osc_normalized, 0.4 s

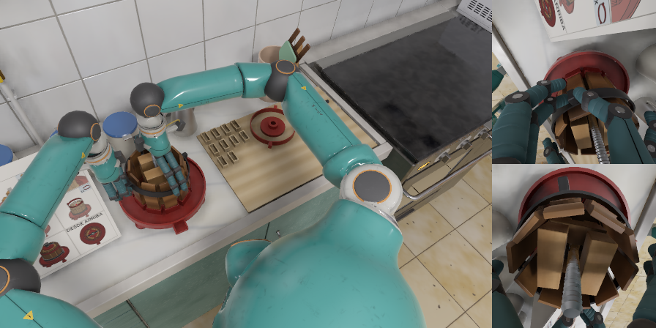R 505 -101 158, 2 5 -100, -99 15 -1, 126, tips 0 -98 129, 12 97 132, -12 97 132. L 521 -3 170, -2 -15 -99, 81 -58 7, 6, tips 0 8 145, 12 -19 147, -12 -13 146. Base. Camera 27 196 924, 33 -48 -81, -77 -63 6

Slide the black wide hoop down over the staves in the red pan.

[0.001, -0.002, 0.094, 0.000, 0.000, 0.000, -1.00, 0.000, 0.000, 0.000, 0.000, 0.000, 0.000, 0.000, 0.000, 0.000, 0.002, -0.001, -0.089, 0.000, 0.000, 0.000, 1.00, 0.000, 0.000, 0.000, 0.000, 0.000, 0.000, 0.000, 0.000, 0.000, 0.000, 0.000, 0.000]
